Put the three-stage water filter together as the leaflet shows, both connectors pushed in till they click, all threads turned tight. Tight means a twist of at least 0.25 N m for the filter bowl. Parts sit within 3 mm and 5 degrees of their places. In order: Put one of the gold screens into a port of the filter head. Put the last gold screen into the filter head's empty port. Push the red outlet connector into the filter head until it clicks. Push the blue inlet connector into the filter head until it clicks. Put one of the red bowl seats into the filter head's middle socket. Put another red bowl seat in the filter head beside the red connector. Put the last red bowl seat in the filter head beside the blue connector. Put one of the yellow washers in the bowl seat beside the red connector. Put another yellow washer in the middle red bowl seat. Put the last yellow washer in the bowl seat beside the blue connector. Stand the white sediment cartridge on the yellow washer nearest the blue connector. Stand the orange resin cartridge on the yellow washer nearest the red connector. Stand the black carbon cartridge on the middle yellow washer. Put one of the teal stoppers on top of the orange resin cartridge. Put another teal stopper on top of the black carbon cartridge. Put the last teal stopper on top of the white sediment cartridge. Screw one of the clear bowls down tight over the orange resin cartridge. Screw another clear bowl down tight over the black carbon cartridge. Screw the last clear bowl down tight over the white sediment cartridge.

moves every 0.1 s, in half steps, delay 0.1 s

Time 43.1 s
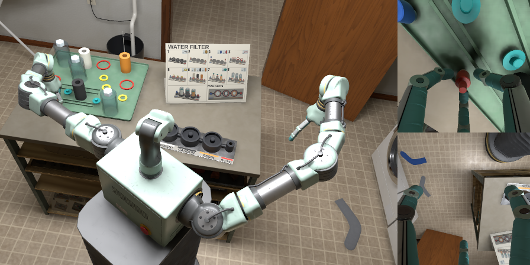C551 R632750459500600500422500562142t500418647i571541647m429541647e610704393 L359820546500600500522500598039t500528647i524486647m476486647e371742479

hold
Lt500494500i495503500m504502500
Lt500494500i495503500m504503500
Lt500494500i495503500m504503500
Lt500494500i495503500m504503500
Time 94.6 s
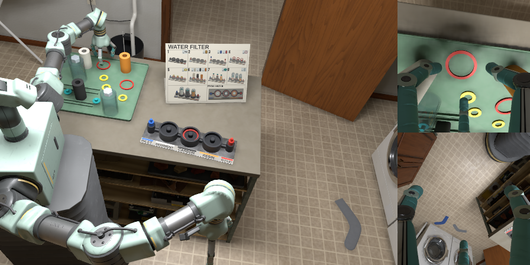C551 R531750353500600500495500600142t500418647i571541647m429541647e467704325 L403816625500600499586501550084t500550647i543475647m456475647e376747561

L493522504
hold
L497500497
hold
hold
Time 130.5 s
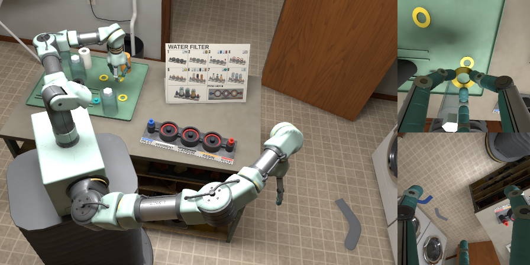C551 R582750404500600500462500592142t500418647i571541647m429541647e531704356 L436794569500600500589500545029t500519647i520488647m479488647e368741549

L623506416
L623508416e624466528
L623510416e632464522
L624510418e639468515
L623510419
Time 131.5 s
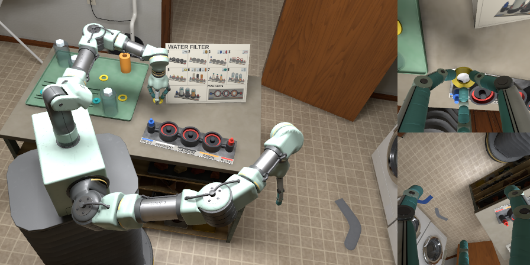C551 R582750404500600500462500592142t500418647i571541647m429541647e531704356 L488798536500600500589500545029t500519647i520488647m479488647e423731554

L624510418
L623510416
L623510416
L623510416
L624512418
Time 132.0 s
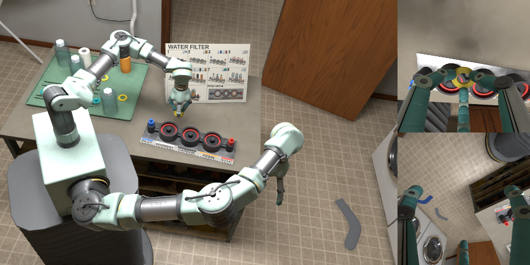C551 R582750403500600500462500592142t500418647i571541647m429541647e531704356 L513800521500600500589500545029t500519647i520488647m479488647e450732545

L624510418
L623512419
L620512422
L609516428
L591522438
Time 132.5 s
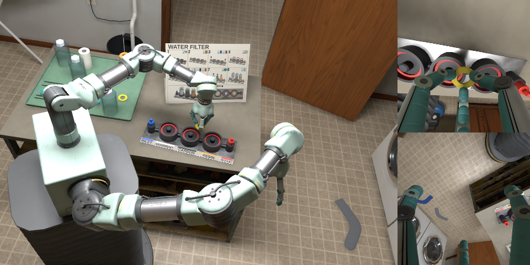C551 R583750403500600500462500592142t500418647i571541647m429541647e531704355 L538803505499600500589501545029t500519647i520488647m479488647e473735526

L563528457
L536532474
L515524490
L505514496
hold
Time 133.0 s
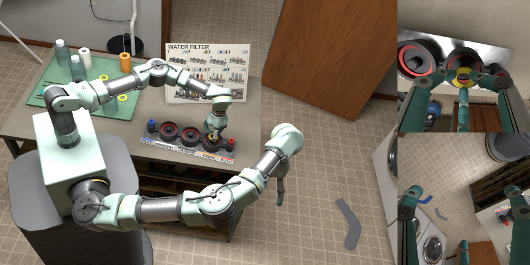C551 R583750403500600500462500592142t500418647i571541647m429541647e531704355 L549808498500600500589500545029t500519647i520488647m479488647e481739517

hold
hold
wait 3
L493498504
hold
hold
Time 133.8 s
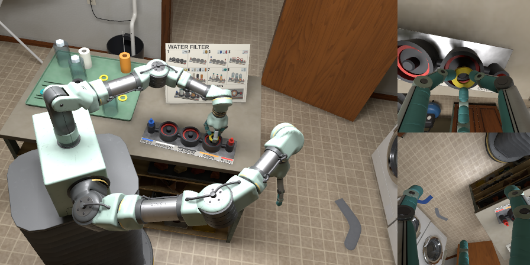C551 R583750403500600500462500592142t500418647i571541647m429541647e531704355 L549809498500600500589500545029t500519647i520488647m479488647e481739517

hold
hold
L496502501
L494506502
L494510502
L494512500
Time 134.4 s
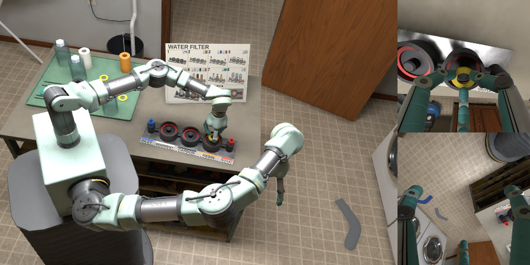C551 R583750403500600500462500592142t500418647i571541647m429541647e531704355 L549810498500600500589500545029t500519647i520488647m479488647e480739517

L494512500
L497514500
L497516500
L497518500
L497516500
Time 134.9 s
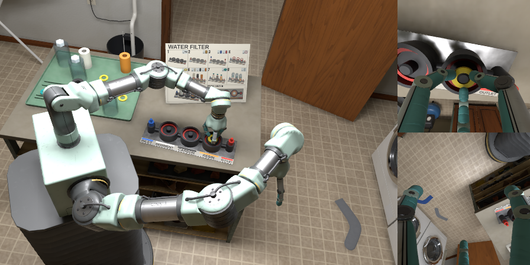C551 R583750403500600500462500592142t500418647i571541647m429541647e531704355 L548813498500600500589500545029t500519647i520488647m479488647e481742517

L497514500
hold
L494504500
hold
hold
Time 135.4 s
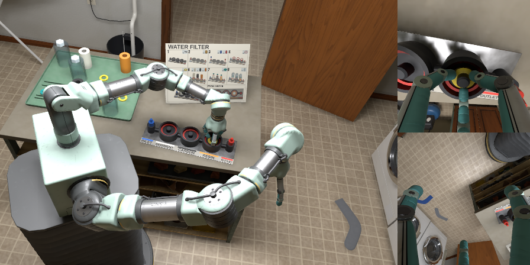C551 R583750403500600500462500592142t500418647i571541647m429541647e531704355 L548816498500600500589500545029t500519647i520488647m479488647e481743517

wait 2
Lt500492496i488507494m513507494
Lt500499498i495503497m506504497
Lt500506500i501499499m499500499
Lt500508500i504498499m497498499
Lt500508500i505497500
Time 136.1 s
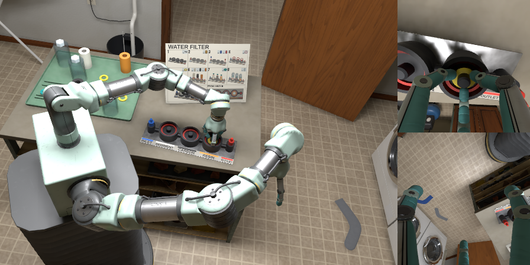C551 R583750403500600500462500592142t500418647i571541647m429541647e531704355 L548816498500600500589500545029t500521646i520489646m479489647e480743517

Lt500504500i504498500
Lt500501500i501499500
L497498500i501499501
L497492500
L497482500
L497472500
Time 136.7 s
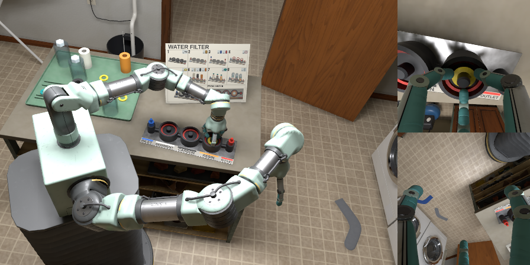C551 R583750403500600500462500592142t500418647i571541647m429541647e531704355 L548815498500600500589500545040t500528646i524486647m476486646e481743517

L496464501
L496468501
hold
hold
hold
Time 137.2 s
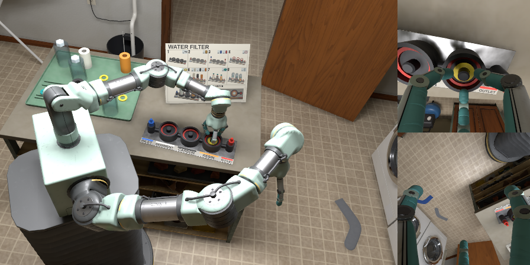C551 R583750403500600500462500592142t500418647i571541647m429541647e531704355 L548811498500600500589500545040t500528646i524486647m476486646e480740517

hold
L484488509t500504500i504498500m496497500
L469478519t500508500i507496500m493496500
L446470538
L422468553
L402470570t500501500
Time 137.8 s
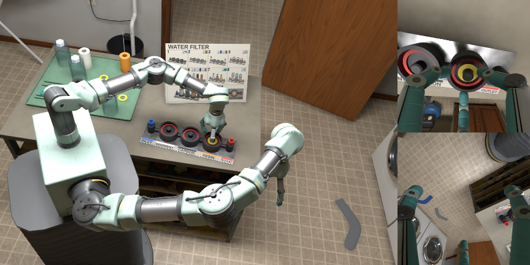C551 R583750403500600500462500592142t500418647i571541647m429541647e531704355 L545808501500600500589500545053t500535647i530483647m471483646e477738521

L389472579
L380476584
L378476585
L376478585
L376478585
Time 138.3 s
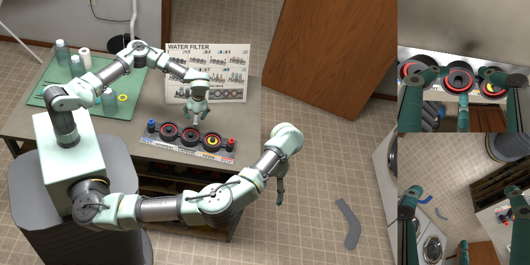C551 R582750403500600500462500592142t500418647i571541647m429541647e531704355 L524803516501600500589499545056t500536647i531482647m469482646e458734540

L376480585
L377480587
L378480585
L378480585
L377478584
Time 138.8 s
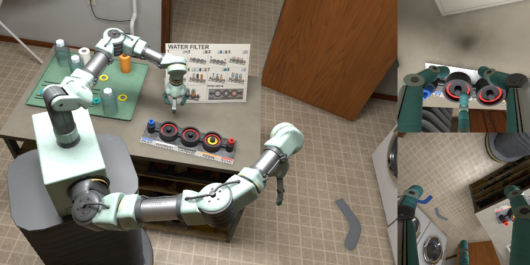C551 R582750403500600500462500592142t500418647i571541647m429541647e531704356 L498799535501600500589499545056t500536647i531482647m469482646e427731554

L377480584
L377482584
L377488584501502502500
L378498585
L380512584
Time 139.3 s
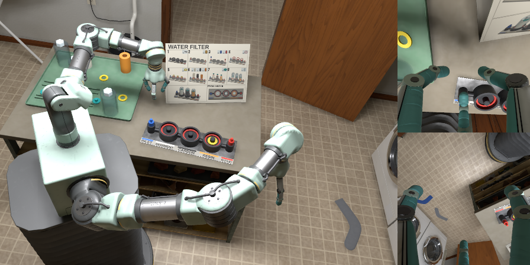C551 R582750404500600500462500592142t500418647i571541647m429541647e531704356 L474796552501600500590499545056t500536647i531482647m469482646e400733556

L381524583
L381530583
L381534583
L380534581
L380536581
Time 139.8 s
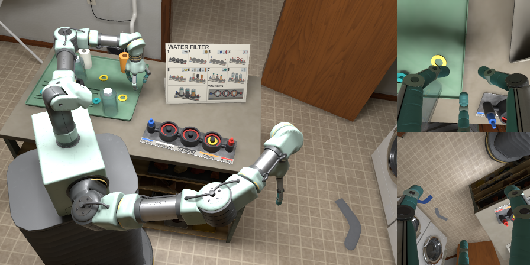C551 R582750404500600500462500592142t500418647i571541647m429541647e531704356 L453801567500600500590500544056t500536647i531482647m469482646e383737554

L380534581
L381534583
L381534583
L381534583e459516480
L383534582e467516483
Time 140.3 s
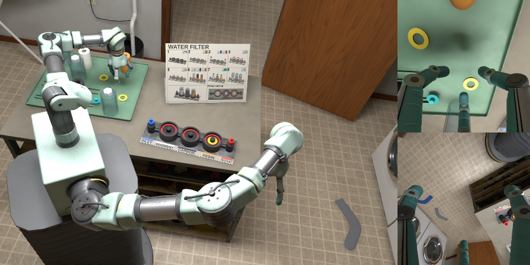C551 R582750404500600500462500592142t500418647i571541647m429541647e531704356 L427809586500600500590500544056t500536647i531482647m469482646e367742548

L392534574
L407534564
L433536544
L458532528
L476524512
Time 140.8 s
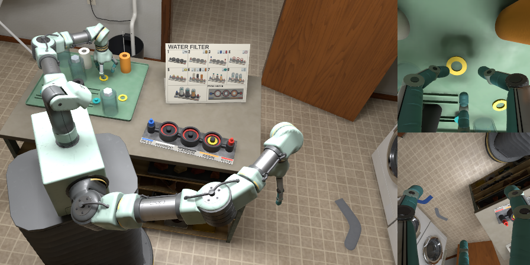C551 R582750404500600500462500592142t500418647i571541647m429541647e531704356 L409817599500600500590500544056t500536647i531482647m469482646e363744546

hold
L494502500
hold
hold
hold
L500496497
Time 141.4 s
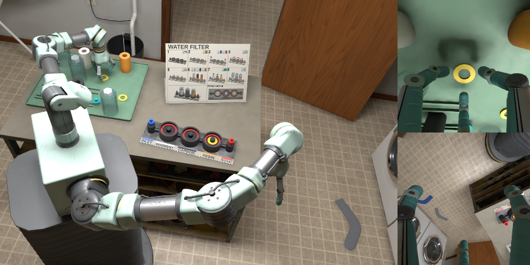C551 R582750404500600500462500592142t500418647i571541647m429541647e531704356 L407820600500600500590500544056t500536647i531482647m469482646e363744546

hold
L503496495
L503496495
L503496495
hold
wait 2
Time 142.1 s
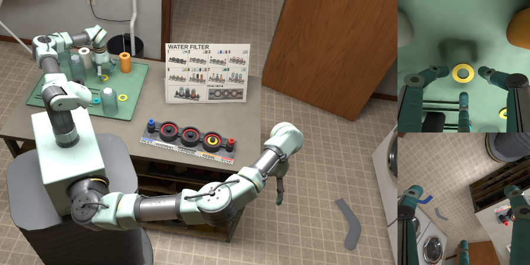C551 R582750404500600500462500592142t500418647i571541647m429541647e531704356 L407820600500600500590500544056t500536647i531482647m469482646e364744546

L499514496
L497530497
L497530497
L499518498
hold
hold
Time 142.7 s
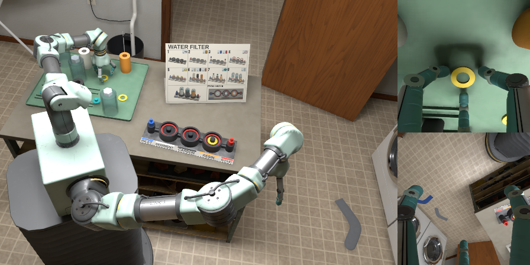C551 R582750404500600500462500592142t500418647i571541647m429541647e531704356 L407824600500600500590500544056t500536647i531482647m469482646e365744547

hold
Lt500496500i496503500m504502500
Lt500495500i495503500
Lt500495500i495503500m504502500
Lt500495500i495503499m504502500
Lt500495500i495503499m504502500
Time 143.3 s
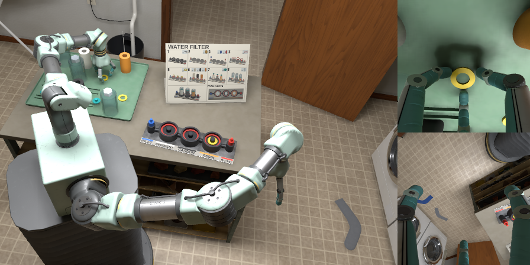C551 R582750404500600500462500592142t500418647i571541647m429541647e531704356 L407824600500600500590500544046t500531647i527485647m473484646e365744547

Lt500495500i495503500m504502500
Lt500495500i496502500m504502500
Lt500495500i496502500m504502500
Lt500495500i496502500m504502500
Lt500495500i496502500m504503500
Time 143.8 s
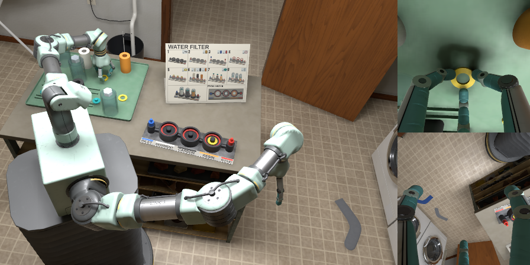C551 R582750404500600500462500592142t500418647i571541647m429541647e531704356 L407824600500600500590500544031t500523647i520488646m478487647e365744547

Lt500495500i499500500m500501500
Lt500498500m500500499
Lt500497499i495503498m506503498
Lt500494497i490506496m510506496
Lt500492496i487508494m513507495
L497496497m513507494
L500490497
L503474495
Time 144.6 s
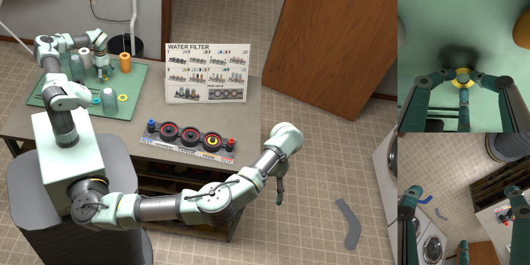C551 R582750404500600500462500592142t500418647i571541647m429541647e531704356 L407824600500600500590500544029t500520647i520489647m478488647e365744547

L509458489
L529452470
L554454449
L582460427
L600468414
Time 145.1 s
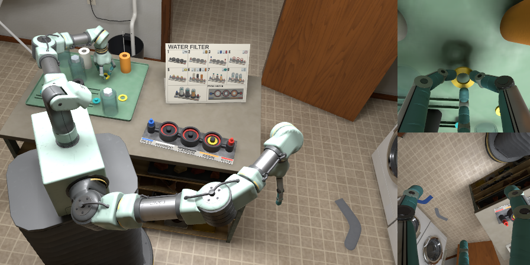C551 R582750404500600500462500592142t500418647i571541647m429541647e531704356 L411818597500600501590500544029t500520647i520489647m478488647e363743546

L611472405
L613476401
L613476401
L611476400
L613476401
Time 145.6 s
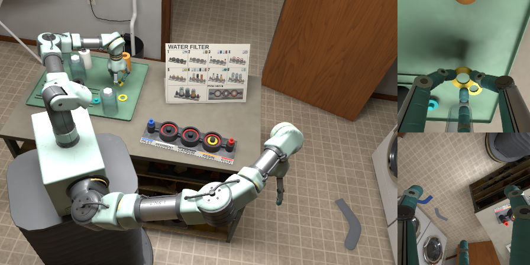C551 R582750404500600500462500592142t500418647i571541647m429541647e531704356 L435813578500600501590500544029t500520647i520489647m478488647e372741550

L614476400e590478528
Re502498506 L614476400e600472528
L614476400e609468523
L613476401
L611476402
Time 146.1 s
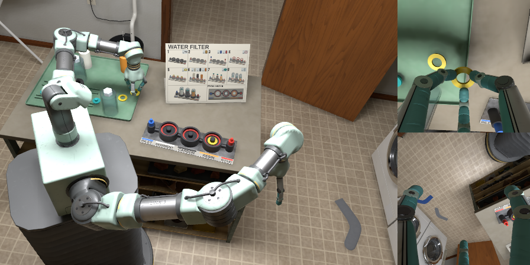C551 R582750404500600500462500592142t500418647i571541647m429541647e531704356 L458809559500600501590500544029t500520647i520489647m478488647e390736555

L613478401
L613484401
L614488400
L614490400
L614490400499498498500e644484474
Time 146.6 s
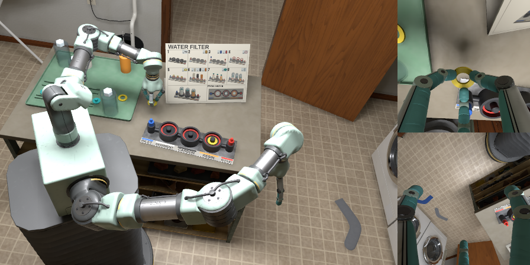C551 R582750404500600500462500592142t500418647i571541647m429541647e531704356 L478806542500600501590500544029t500520647i520489647m478488647e411733556

L614490400e646488465
L614490400
L614490400
L614492400
L613496401
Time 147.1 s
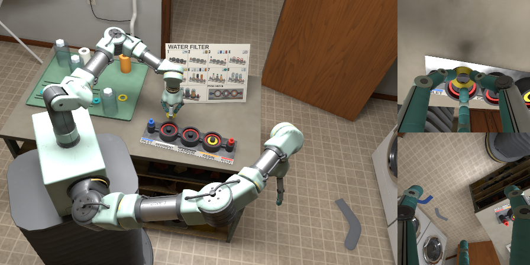C551 R582750403500600500462500592142t500418647i571541647m429541647e531704356 L504804521500600500589500545029t500520647i520489647m478488647e443730548

L601502409
L586508422
L560520444
L535528467
L515522484
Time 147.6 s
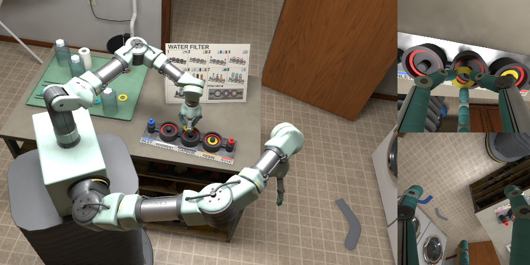C551 R583750403500600500462500592142t500418647i571541647m429541647e531704355 L521806506500600500589500545029t500520647i520489647m478488647e460732538

hold
hold
hold
hold
hold
L497498500
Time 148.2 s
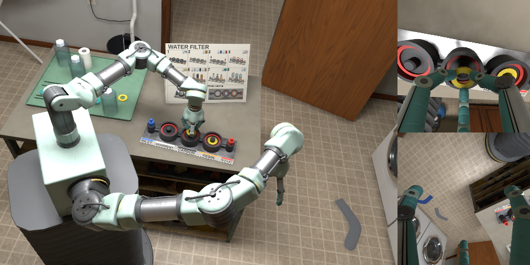C551 R583750403500600500462500592142t500418647i571541647m429541647e531704355 L523809504500600500589500545029t500520647i520489647m478488647e462734537

L496500501
L494500502
hold
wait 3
L497502500
L497508500
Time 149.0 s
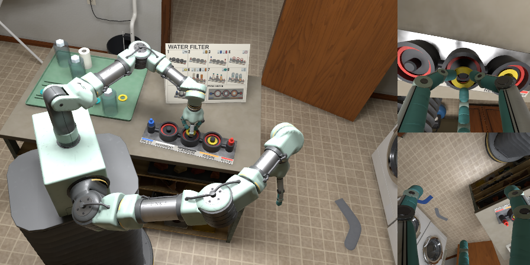C551 R582750403500600500462500592142t500418647i571541647m429541647e531704355 L523809504500600500589500545029t500520647i520489647m478488647e462734537

L497512500
L497512500
L497512500
L497514500
L497516500
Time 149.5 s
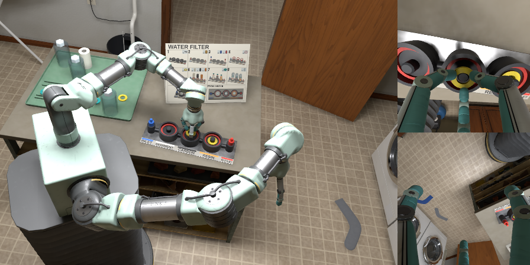C551 R583750403500600500462500592142t500418647i571541647m429541647e531704355 L523812505500600500589500545029t500520647i520489647m478488647e462736537

L499518498
L499516498
L497514500
L497510500
hold
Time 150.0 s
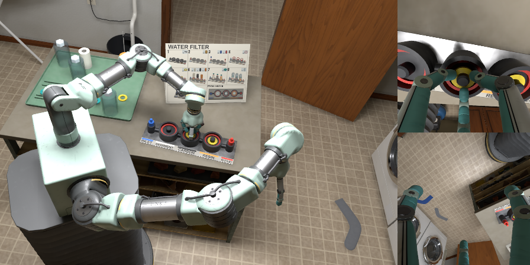C551 R583750403500600500462500592142t500418647i571541647m429541647e531704355 L523815504500600500589500545029t500520647i520489647m478488647e462738537

hold
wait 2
Lt500493497i489506495m512506495
Lt500499498i495503497m506503497
Lt500506499i502499499m500499499
Lt500508500i504497500m497498500
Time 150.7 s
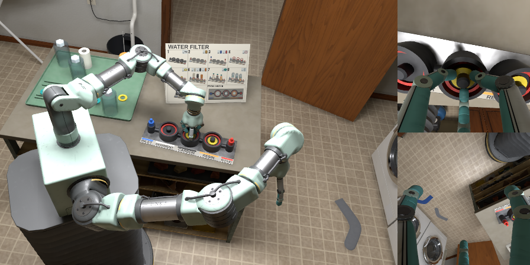C551 R583750403500600500462500592142t500418647i571541647m429541647e531704355 L523816504500600500589500545030t500521646i520489646m478488646e462738537

Li505496500m497497500
Li503498500
L497492500m499499500
L497480500
L497470500
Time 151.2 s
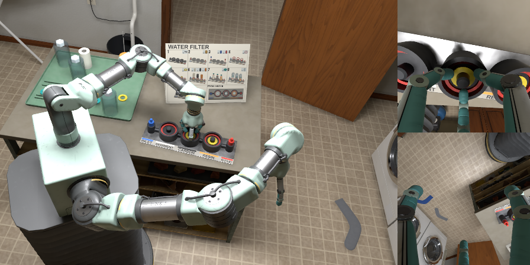C551 R583750403500600500462500592142t500418647i571541647m429541647e531704355 L523816504500600500589500545040t500528646i524486646m476486646e462738537

L497464500
L496470498
hold
L499488498
hold
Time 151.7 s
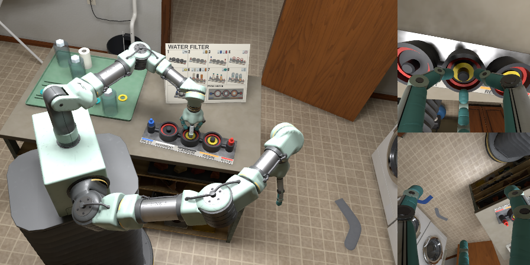C551 R582750403500600500462500592142t500418647i571541647m429541647e531704355 L523811504500600500589500545040t500528646i524486646m476486646e462735537

hold
hold
L497498500
L490494503t500508500i507496500m493496500
L478484514
L457474529
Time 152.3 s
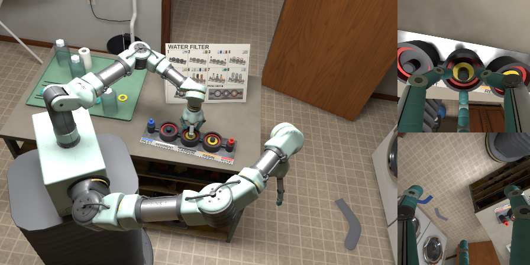C551 R583750403500600500462500592142t500418647i571541647m429541647e531704355 L522810505500600500589500545051t500534646i529483646m471483647e461735538

L434466546500498500500
L410466561
L392466574500496500500
L380470581
L376470585498496501500
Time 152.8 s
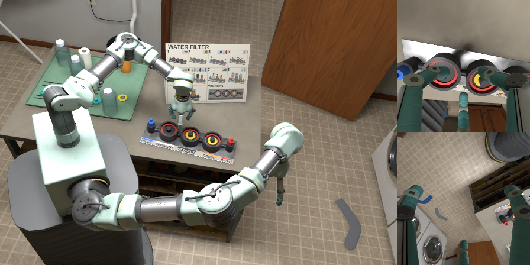C551 R582750403500600500462500592142t500418647i571541647m429541647e531704355 L508804515501600500589499546056t500536646i531482646m469482647e448731545

L374472587500496503500
L374474587500496503500
L374484587501496502500
L374502587500496500500
L376518585500496500500
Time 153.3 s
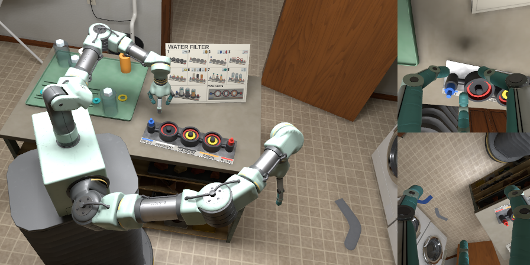C551 R582750403500600500462500592142t500418647i571541647m429541647e531704356 L481800534500600500587500549056t500536646i531482646m469482647e414730556

L377530584
L377536584501496502500
L377540581501496502500
L377542581
L379542583500496500500
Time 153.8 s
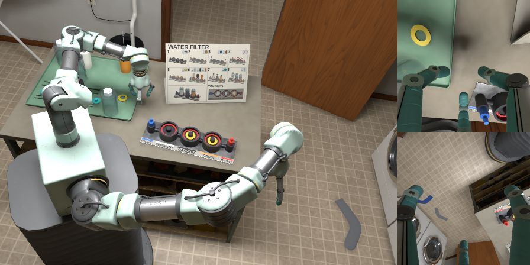C551 R582750404500600500462500592142t500418647i571541647m429541647e531704356 L459807550500600500586500551056t500536646i531482646m469482647e392736556

L385542577500496500500
L397544570
L419544553
L445542537501498502500
L467532520
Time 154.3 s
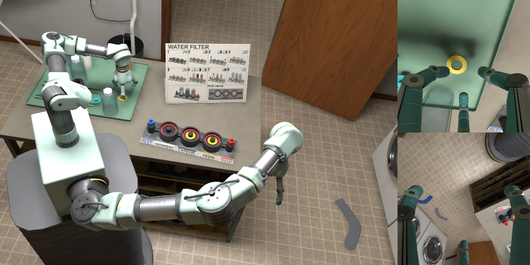C551 R582750404500600500462500592142t500418647i571541647m429541647e531704356 L439816564500600499585500552056t500536646i531482646m469482647e372741550

hold
hold
hold
hold
hold
hold
